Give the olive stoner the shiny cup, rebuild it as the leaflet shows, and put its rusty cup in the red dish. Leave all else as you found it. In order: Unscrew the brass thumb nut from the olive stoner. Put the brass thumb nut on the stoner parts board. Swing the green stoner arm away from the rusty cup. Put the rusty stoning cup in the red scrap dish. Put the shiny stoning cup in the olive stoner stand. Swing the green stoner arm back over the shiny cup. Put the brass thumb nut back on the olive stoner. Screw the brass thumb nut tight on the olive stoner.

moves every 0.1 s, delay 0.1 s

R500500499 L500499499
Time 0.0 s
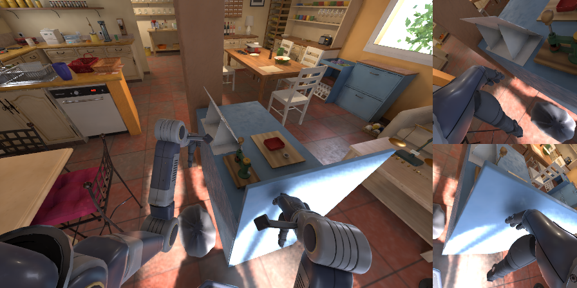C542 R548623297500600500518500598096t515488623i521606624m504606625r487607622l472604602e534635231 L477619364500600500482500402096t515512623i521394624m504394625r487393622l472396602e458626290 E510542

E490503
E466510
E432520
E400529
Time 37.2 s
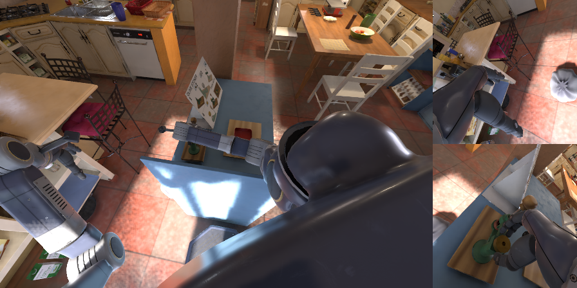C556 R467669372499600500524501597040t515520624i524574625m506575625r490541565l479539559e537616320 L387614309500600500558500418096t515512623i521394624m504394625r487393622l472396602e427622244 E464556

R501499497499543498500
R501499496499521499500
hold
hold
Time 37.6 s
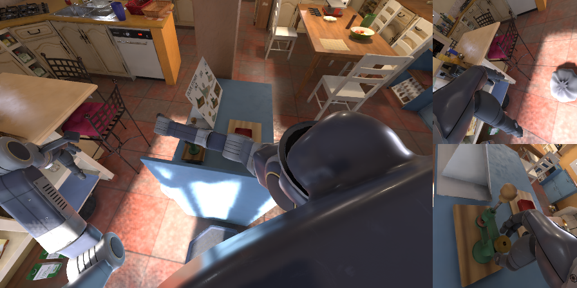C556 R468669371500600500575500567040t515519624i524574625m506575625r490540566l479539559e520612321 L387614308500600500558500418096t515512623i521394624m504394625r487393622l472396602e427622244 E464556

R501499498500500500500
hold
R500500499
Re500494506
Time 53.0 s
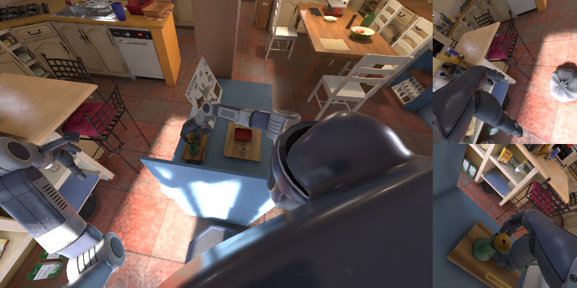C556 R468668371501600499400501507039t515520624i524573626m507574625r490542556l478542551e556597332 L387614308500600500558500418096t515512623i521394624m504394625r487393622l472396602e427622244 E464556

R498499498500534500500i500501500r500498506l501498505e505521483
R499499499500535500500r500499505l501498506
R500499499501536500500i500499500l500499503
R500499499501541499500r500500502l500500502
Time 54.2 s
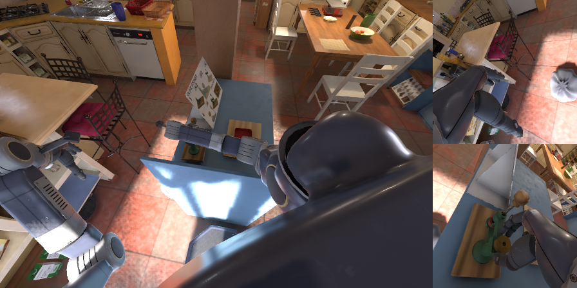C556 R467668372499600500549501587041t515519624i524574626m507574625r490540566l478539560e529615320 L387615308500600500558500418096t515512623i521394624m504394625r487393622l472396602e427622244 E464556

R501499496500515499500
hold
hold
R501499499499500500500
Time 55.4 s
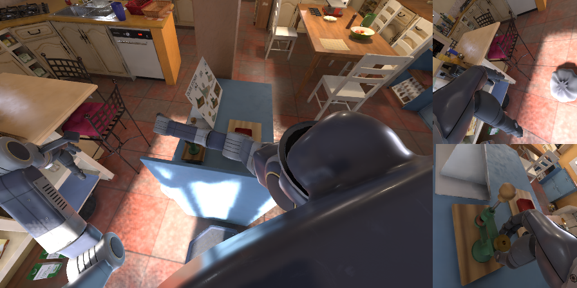C556 R467668371500600499574500567030t516524625i524569626m506569625r490540565l479539559e519611322 L387614308500600500558500418096t515512623i521394624m504394625r487393622l472396602e427622244 E464556

R501499499500465500500t501524492i498486496r500500497l501500497
R501499500500451501500t501520494i499487497m500490497r500500497e549511495
R502499500500446501500t500518495i499488497m500491497r500500497l501501498
R501499499500445501500t500516496i499490498m500493498r500500497l500500498e550503493
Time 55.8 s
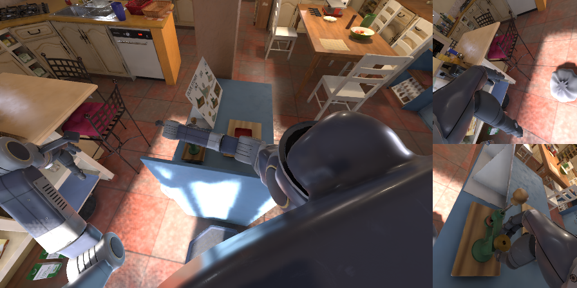C556 R468668371500600499535501594028t516525624i524568625m506568625r490540561l479539556e533615320 L387614308500600500558500418096t515512623i521394624m504394625r487393622l472396602e427622244 E464556

R500500499500445501500t500514497i499492499m500495499l500500498
R500500499500447501500t499512497i499493498m500496499r499501497l500500498e541487505
R501500498500451500500t499510498i499494498m500497499l500501498
R501500498500454500500t499508498i499495498m500497499
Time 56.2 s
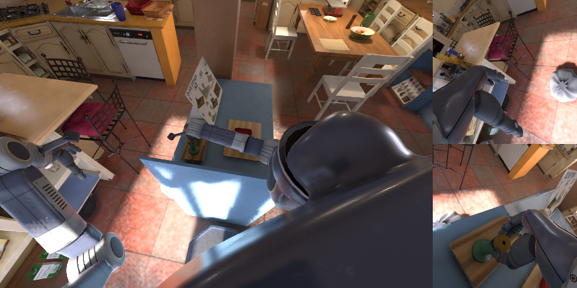C556 R467668371500600499455501589029t516524624i525568626m506568625r490540558l479540553e553614319 L387614308500600500558500418096t515512623i521394624m504394625r487393622l472396602e427622244 E464556

R501500499499459501500t500509498i499494499r500502499l500501499
R501500500499464501500t501512498i499493499m500494499l500501499
R501500500499466500500t501516496i498491498m500493498
R501500500499465500500
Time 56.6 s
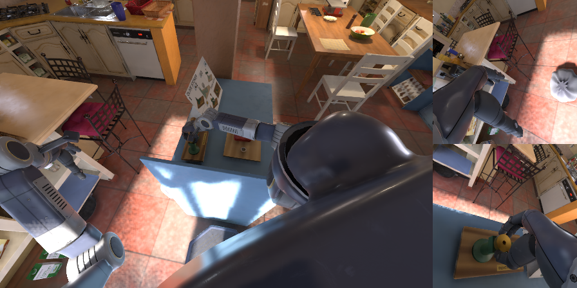C556 R467668371500600500411500546029t516524624i525568626m506569625r490542556l478541551e560603327 L387614308500600500558500418096t515512623i521394624m504394625r487393622l472396602e427621244 E464556

R501500500499464500500t499514497
R501500500499463500500t499512497i499492498m500494498
R501500500499459500500t499511497m500495498e465491515
R501500500500453500500
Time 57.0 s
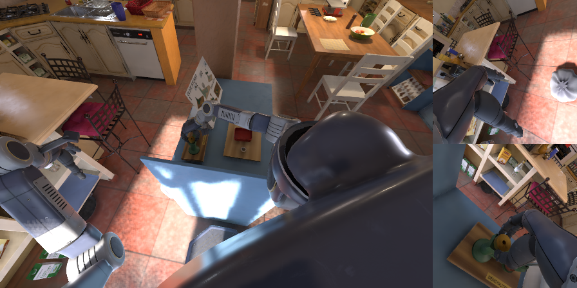C556 R467668371501600500400501494029t516525624i524568626m506568625r490543556l478541551e554600332 L387614308500600500558500418096t515512623i521394624m504394625r487393622l472396602e427621244 E464556

R500499499499460501500t499510498
R500499499499480501500t499512497i498490498m500493498
R500499499t499515497m500492498
Rt499516496m500493498
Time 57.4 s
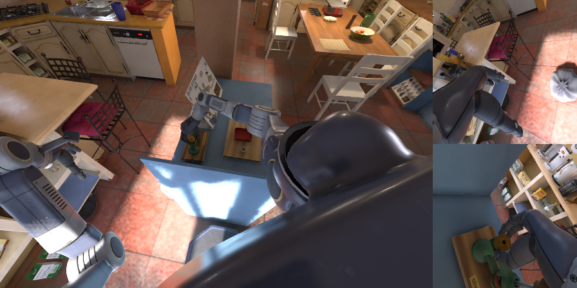C556 R468668371499600500417499445029t516525624i525568626m506568625r490543556l478541551e540596337 L387614308500600500558500418096t515512623i521394624m504394625r487393622l472396602e427621244 E464556

Rt499515496
Rt498512497i499491498m500494498e495495503
Rt498511497i499492498e496491505
Rt498510498m500495499e497490505
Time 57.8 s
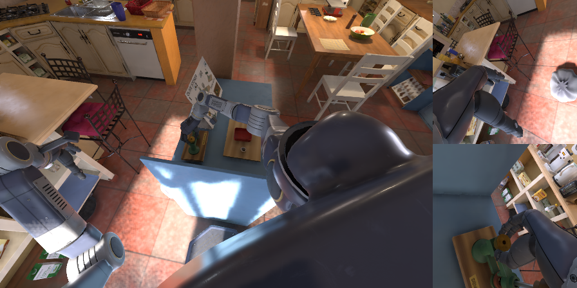C556 R467668371499600500417499445029t516525624i524568626m506568625r490543556l478541551e539595337 L387614308500600500558500418096t515512623i521394624m504394625r487393622l472396602e427622244 E464556

Ri499493498m500496499
hold
hold
R500499499500505500500t499507498i499495499m500497499
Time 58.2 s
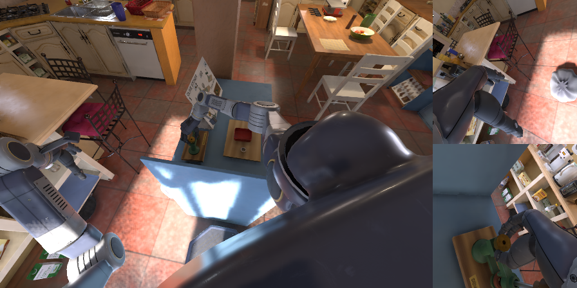C556 R467668371500600500417499445029t516525624i525568626m506569625r490543556l478541551e539593338 L387615308500600500558500418096t515512623i521394624m504394625r487393622l472396602e427622244 E464556

R500499499500512499500t500502500i500499500m500499500
R501500499500527499500t500499500i500501500m500501500e528503496
R501500500500541500500t501498500i500502500m500502500
R501499498500541500500t501497500i500503500m500503500e535499493
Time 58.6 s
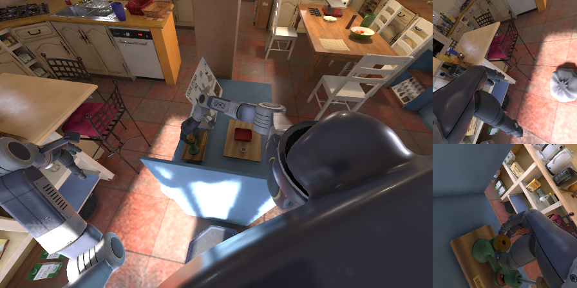C556 R467668371501600500407501463032t515523624i525569626m506570626r490543556l478541551e546593337 L387615308500600500558500418096t515512623i521394624m504394625r487393622l472396602e427622244 E464556

R500498498500535500500t500496500i500505500m500504500
R500498498501530501500i499504500r500498504l501498503
R499499498500529501500r500499504l501498505
R499500497500529500500i499500500r500499507e505501498
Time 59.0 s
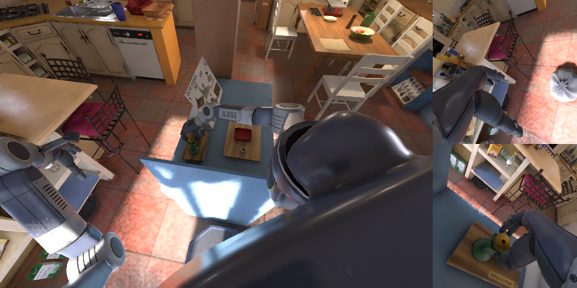C556 R467668371500600500402500517040t516520624i525575626m506574626r490542557l478541552e558591335 L387614308500600500558500418096t515512623i521394624m504394625r487393622l472396602e427622244 E464556

R499499497500529500500r500499505e504518489
R500499498500529500500r500499504l500500502
R501499499500531500500
R500499500500538500500r500500502l500500502
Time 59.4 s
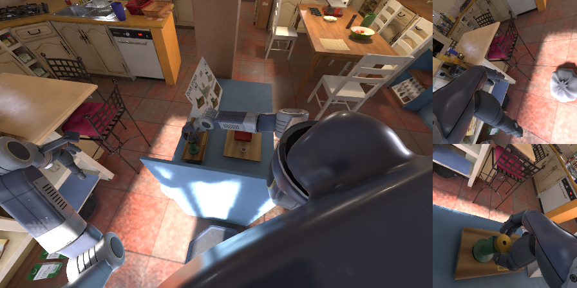C556 R467668371500600499418501557041t516519624i524575626m506575626r490540564l479539556e561596332 L387614308500600500558500418096t515512623i521394624m504394625r487393622l472396602e427622244 E464556

R500499500500545499500l500500502
R500499500501551499500e465528487
R500500499501554499500
R500500499500555499500e448509500
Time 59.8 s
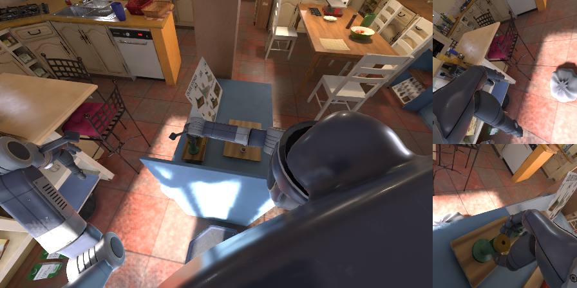C556 R467668371499600499469501595041t516519624i524575626m506575626r490540566l478539559e552609324 L387614308500600500558500418096t515512623i521394624m504394625r487393622l472396602e427622244 E464556

R501500498500556498500
R501500499500556498500e441493505
R501501498500554499500
R500499497500537499500
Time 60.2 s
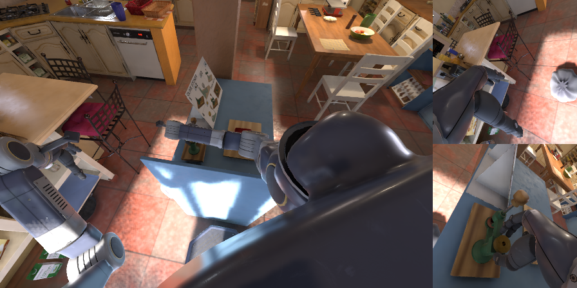C556 R467668372499600499549501587041t516519624i524575626m506575626r490540566l478539559e530611325 L387614308500600500558500418096t515512623i521394624m504394625r487393622l472396602e427622244 E464556

hold
hold
R502499499500500500500
Rt499503500i500496500m500497500
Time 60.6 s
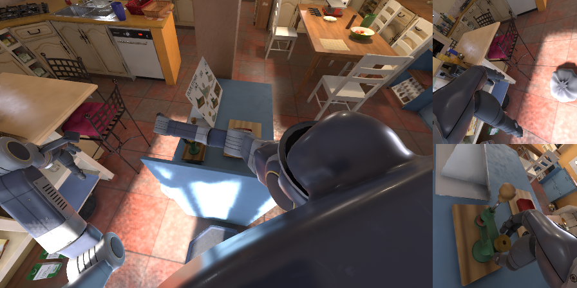C556 R468668371500600500575500567041t516519624i524575626m506575626r490540566l478539559e520609324 L387614308500600500558500418096t515512623i521394624m504394625r487393622l472396602e427622244 E464556

Rt499505500i500493500m500494500
R500499499
Rt500504500m500496500
R501499499500499500500t501507498i499495498m500496498r500500499
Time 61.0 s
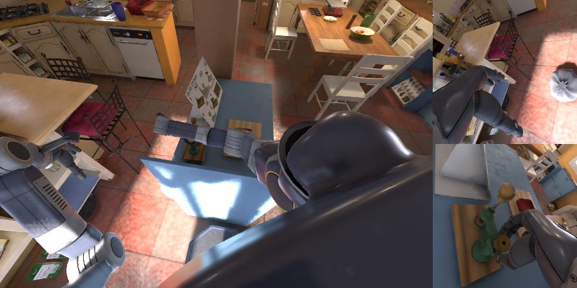C556 R467668371500600500575500566032t515523624i524569626m506570626r490540566l478539559e520609325 L387614308500600500558500418096t515512623i521394624m504394625r487393622l472396602e427622244 E464556

R501499499500496500500t502517495i498490497m500491496r500500497l501500498
R501499499500490500500t502522494i498488497m500489496
R501499499500474500500r500500497l501500497
R501499499500457500500t501522494i499488497r500500497e544507500
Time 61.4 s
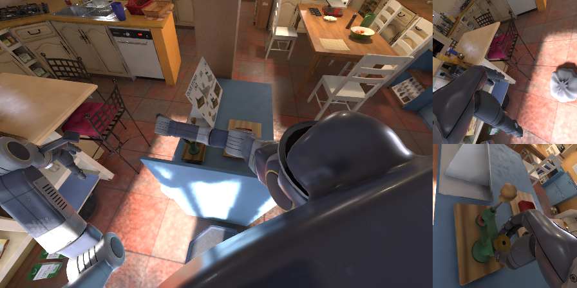C556 R467668371500600499570500572029t516524624i524567625m506568625r490540564l479539557e522610324 L387614308500600500558500418096t515512623i521394624m504394625r487393622l472396602e427622244 E464556

R502499499500447500500t501520494i499489497r500500497l500500498
R502499499500445501500t501518495i499491497m500492497r500500497l500500498e554500498
R501499499500445501500t500516496i498492498m500493498r500500497l500501498
R501499499500445500500t500514497m500494498l500501498e545485504
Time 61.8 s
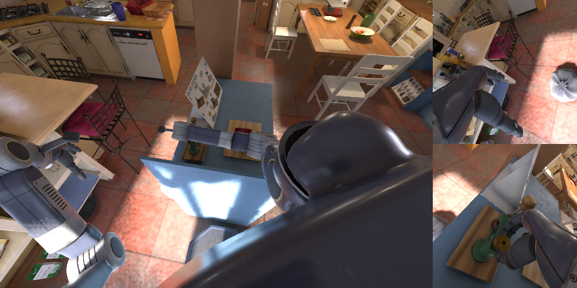C556 R467668371500600499504501600028t516524624i524567625m506568625r490540560l479539555e543612324 L387614308500600500558500418096t515512623i521394624m504394625r487393622l472396602e427622244 E464556

R501499499500449500500i499492498r500501498l500501498
R501500498500455501500t499513497i499492498l500501498e525470517
R501500498499459501500t499512497r499501498
R501500499499465500500t500511497i499493498l500501499
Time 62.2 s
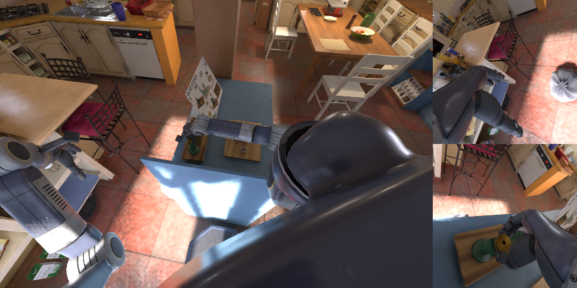C556 R467668371501600500434500575029t515525624i524568626m507569625r491541558l479541552e559603327 L387614308500600500558500418096t515512623i521394624m504394625r487393622l472396602e427622244 E464556

R502500500499470500500i499492498r500501499
R502499500499471500500t501512497r500502499
R501499500500471500500t501515496i499490497m499491497
R501499500500469500500t500516496
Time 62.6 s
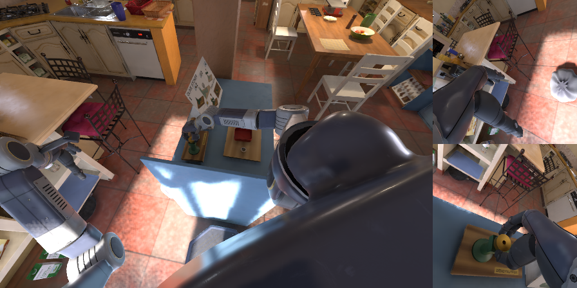C556 R468668371501600500406501534029t515525624i524568625m507569625r490542556l478542551e560592334 L387614308500600500558500418096t515512623i521394624m504394625r487393622l472396602e427622244 E464556

R501499500499467500500t500517496
R501500500499465500500i498489498m500491497
R501500500499458500500
R501499499499454500500t500515496e448491513
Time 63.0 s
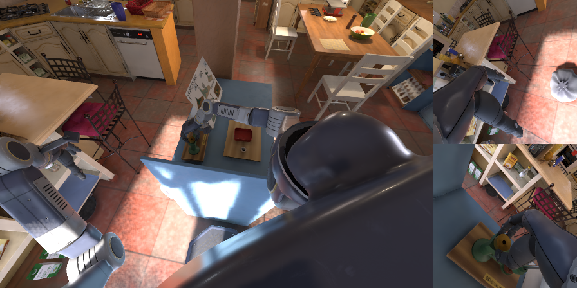C556 R467668371501600501401501486028t515526624i525568625m506569625r490543556l478542551e553595335 L387614308500600500558500418096t515512623i521394624m504394625r487393622l472396602e427622244 E464556

R500499499499470500500t500513496i498490497m500491497
R500499499499489500500t500512497i498492498m500493498
Rt500511497
Rt500513497
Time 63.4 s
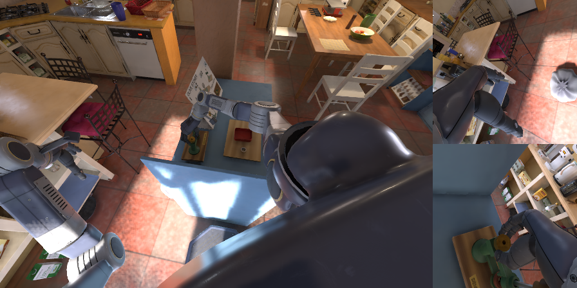C556 R468668371500600500417500445028t515525624i524568626m506568625r490543556l478542551e540593338 L387615308500600500558500418096t515512623i521394624m504394625r487393622l472396602e428622244 E464556

R501499499500501500500t500510498i499493498m500495498
R501499499500505500500t500503499i500498499m500498499
R501499499500513500500t500499500i500501500m500501500
R501499499500528499500t500498500i500502500m500502500
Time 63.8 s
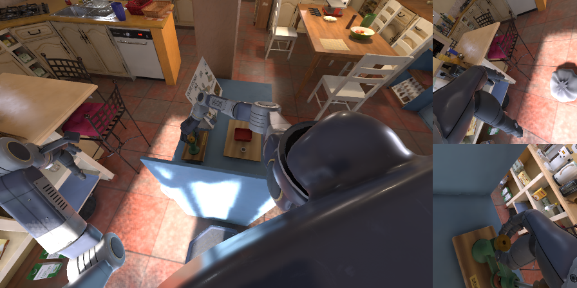C556 R468668371500600500415500447029t515525624i524568625m505569625r490543556l478542551e541593338 L387615308500600500558500418096t515512623i521394624m504394625r487393622l472396602e427622244 E464556

R501499500500542499500t501497500i500503500m500503500e539504491
R501499499500542500500t501496500i500503500m500503500
R500499498500536501500t500498500e523494497
R499499498500532501500t500499500i499501500
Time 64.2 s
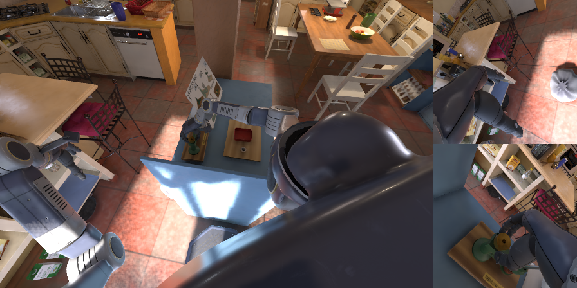C556 R468668371501600500400501496037t515521624i525573626m505573625r490543556l478542551e555594335 L387614308500600500558500418096t515512623i521394624m504394625r487393622l472396602e427622244 E464556

R499499498500531500500e510499497
R499499497500530500500i500501500e506515489
R499499498500530500500m500501500r500499502l500499501e502524485
R500499499500532500500t500499501i500501500r500498506l501498505
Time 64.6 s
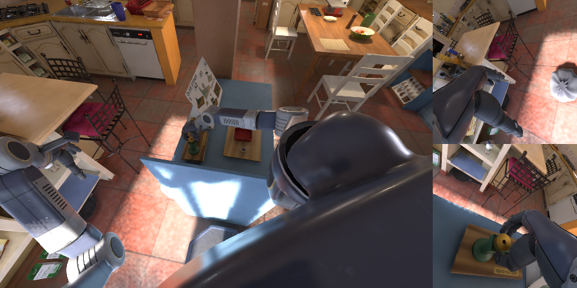C556 R468668371500600499409501541038t515520624i524574626m505573625r490543556l478542551e561595332 L387614308500600500558500418096t515512623i521394624m504394625r487393622l472396602e427622244 E464556

R500499499501538500500m501501500r500499504l500499504
R500499500501544499500l501498504
R500499500501548499500r500498504l500499504e469527486
R500500499501551499500
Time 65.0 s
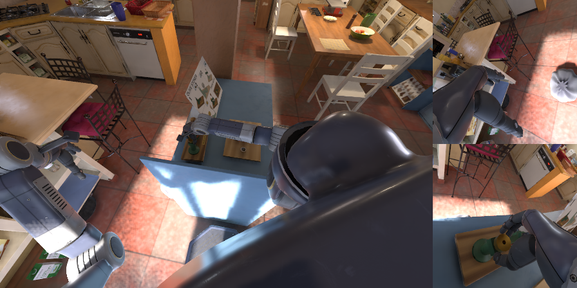C556 R467668371500600499445501583041t515519625i524575626m506575625r490541561l478540556e557608324 L387614308500600500558500418096t515512623i521394624m504394625r487393622l472396602e426621244 E464556

R501500499500553499500e453511499
R501500499500553499500r500500502l501500501
R500500498501538499500r500501501
R500500497500516499500r500501501
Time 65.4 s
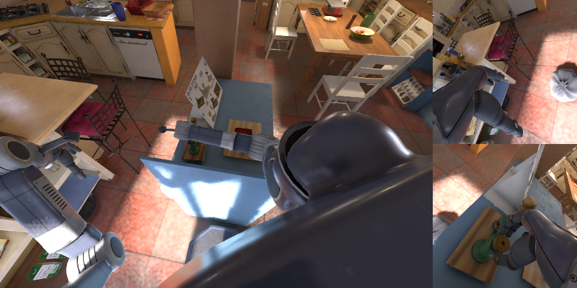C556 R467667372499600500519501598041t515519625i524575626m506575625r490539565l478539559e539614322 L387614309500600500558500418096t515512623i521394624m504394625r487393622l472396602e427622244 E464556

R502499498500504499500
hold
Rt500503500i500497500m500498500
Rt500506500i500494500m500495500
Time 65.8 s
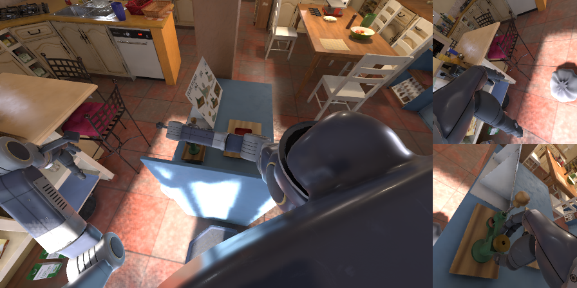C556 R467667371499600500534500594041t515519625i524575626m506575625r490540566l479539559e535614322 L387614308500600500558500418096t515512623i521394624m504394625r487393622l472396602e427622244 E464556

R500500500i500494500m500495500
R500500500500499499500t500505500i500494500m500495500
Rt500504499i500498499m500499499
R501500499500496500500t502519495i499492498m500493498r500500498l500500499
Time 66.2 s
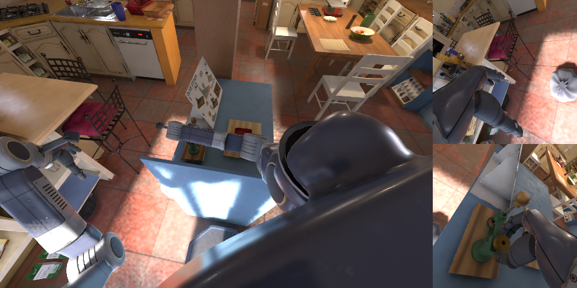C556 R467668371500600500533500594032t515523625i524569626m506569625r490540566l479539559e534614323 L387614308500600500558500418096t515512623i521394624m504394625r487393622l472396602e427622244 E464556

R501500499500491500500t503531489i498486495m499488495r500500497l500500497e508498502
R501499500500479500500t503531489i498485495m499487495r500500497l501500497
R501499500500464500500i498484496r500500497
R501499500499454501500t503529490i498485496r500500497l501501498e541495499
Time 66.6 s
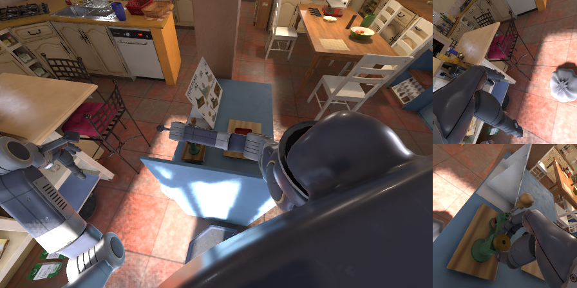C556 R468668371501600500517500599028t515525624i524568625m506568624r490540563l479539557e539614323 L387614308500600500558500418096t515512623i521394624m504394625r487393622l472396602e427622244 E464556

R501499500499452501500t503527491m500489496r500500497l500500498
R500500499500452501500t502525492i498486496m500490497r500500497l500500498e534480509
R500500498500453501500t501522493i498487496m500492497r500501497l500500498
R500500498500458500500t501521494i499488497m500493498l500501498
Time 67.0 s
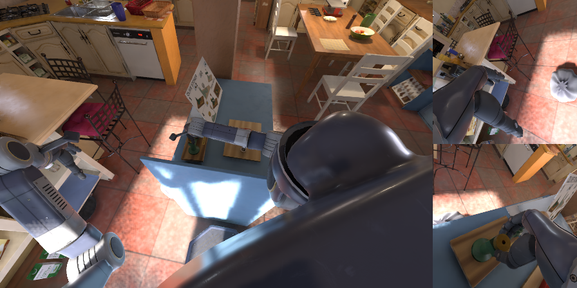C556 R467668371501600499450501586028t516525624i524568625m506568624r490540559l479539554e555609324 L387614309500600500558500418096t515512623i521394624m504394625r487393622l472396602e427622244 E464556

R500500498500464500500t501519495l500501498
R501500498499468501500i499489498r499501499
R501500499499469501500t501519495l500501499
R501500499500469500500i498489497r500501499
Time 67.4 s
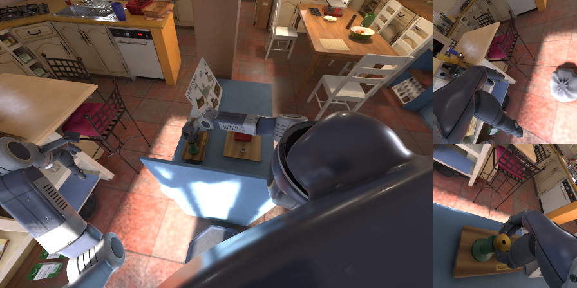C556 R467668371501600500411501546029t515525624i524569626m506568625r490541557l479540552e561597331 L387615308500600500558500418096t515512623i521394624m504394625r487393622l472396602e427622244 E464556

R500500499500469500500t500518495r500501499l500501499
R500500498499470500500
R501499498499472500500
R500497498500477500500
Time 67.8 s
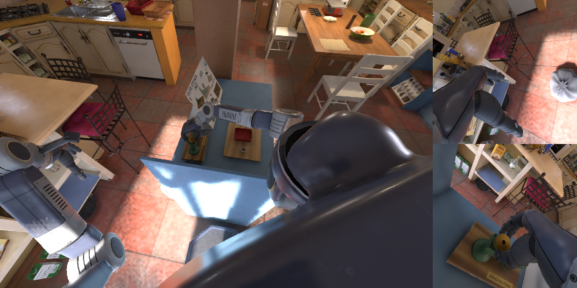C556 R468668371501600500400501502029t515525624i524569625m506568625r490542556l478542551e556596333 L387615308500600500558500418096t515512623i521394624m504394625r487393622l472396602e427622244 E464556

R500496498500485500500t502519494i499488497r500501500
R500496498500492501500t502517496i499489498m500493498
R500496498t501514497i499491498m500494498
hold
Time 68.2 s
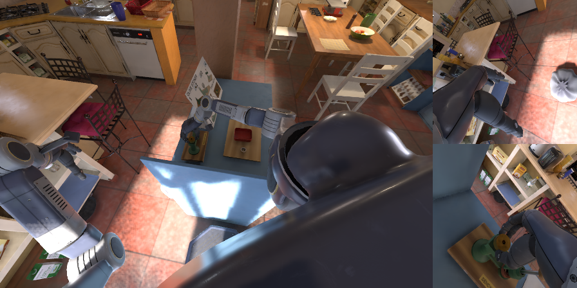C556 R468667371500600500403500477029t514525624i524569626m506569625r490543556l478542551e551596334 L387615308500600500558500418096t515512623i521394624m504394625r487393622l472396602e427622243 E464556

R501498499500500499500
Re497496504
hold
hold
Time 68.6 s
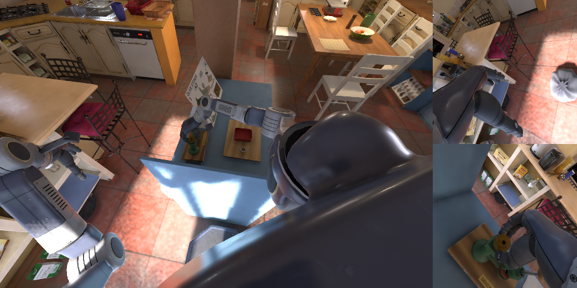C556 R468667371501600500403500477029t514525624i524568626m506569625r490543556l478542551e551595335 L387614308500600500558500418096t515512623i521394624m504394625r487393622l472396602e427622244 E464556

Rt502513497i499492498m500495498
hold
R500498499t503515496i498491498m500494498
R502490499t503518495i498490497m500493498
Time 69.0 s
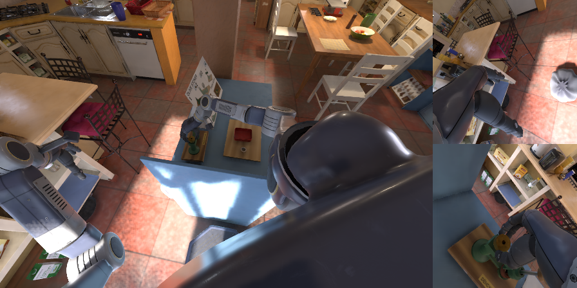C556 R468666371501600500403500477029t514525624i524569626m506569625r490543556l478542551e551595335 L387614308500600500558500418096t515512623i521394624m504394625r487393622l472396602e427622244 E464556

R506481500500501500500t502519495i498489497m500492498
R523485503500505500500t502521494i499488496m500491497
R541496506500510500500t502519495i499489497m500492497e533499489
R548513508500511500500t502520494i498488497e532507483
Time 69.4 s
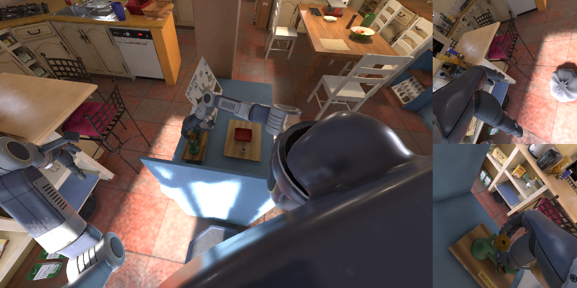C556 R472662372501600500402501480029t515525624i524569625m506568625r490543556l478542551e557594334 L387614308500600500558500418096t515512623i521394624m504394625r487393622l472396602e427622244 E464556

R545529507500510500500t502522494m500491497e521515481
R538541506500508500500i498487497e510519482
R532544505500507500500e501519485
R524542503500506500500e495518488
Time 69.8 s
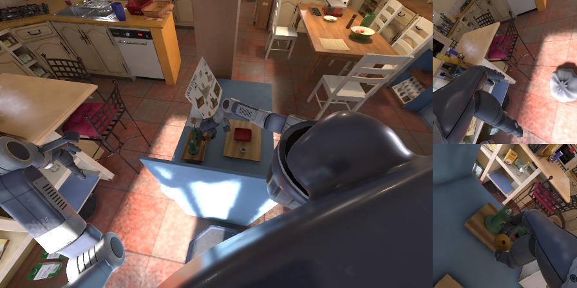C556 R491673376500600500400500495029t515525624i523569626m507568625r490543556l478542551e567599327 L387614308500600500558500418096t515512623i521394624m504394625r487393622l472396602e426622244 E464556

R518538502500504500500t502521494i499488497m499492497e490516492
R511533501500502500500t502520495e486513496
R505528500t502519495i498489497m500493498e483510499
R501521499i498489497
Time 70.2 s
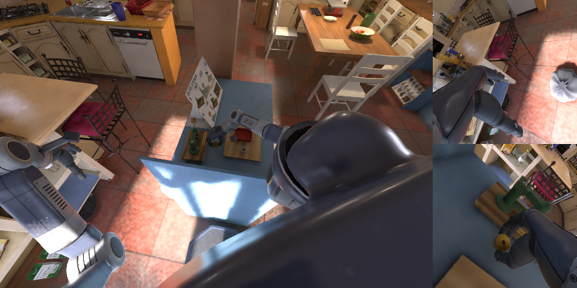C556 R500690377500600499400500502029t515525624i524568626m506568625r490543556l478542551e564606322 L387614308500600500558500418096t515512623i521394624m504394625r487393622l472396602e427622244 E464556

R500514498501500499500t502518495
R499506498
hold
Ri499490497
